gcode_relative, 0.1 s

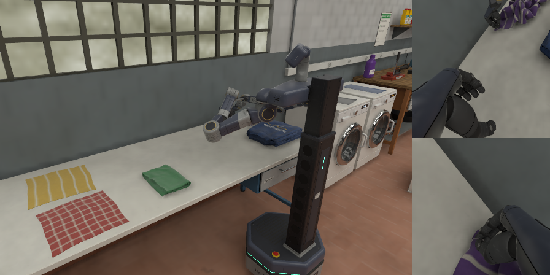R 752 -166 819, 2 1 -100, 93 36 2, 0, tips 15 48 121, 18 58 126, 3 55 123, -13 52 122, -28 54 109. L 436 154 982, 0 0 -100, -91 42 0, 52, tips 15 -13 125, 21 -80 125, 4 -81 125, -12 -81 122, -27 -83 109. Base. Camera -842 1335 1611, 72 -57 -40, -62 -79 0

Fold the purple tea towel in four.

T1 G91 G1 X0.0 Y-0.3 Z4.6
T1 M100 (ring) 0.0 -1.1 0.0
T2 G91 G1 X0.0 Y0.0 Z0.0 A0.0 B0.0 C0.0 S52.2
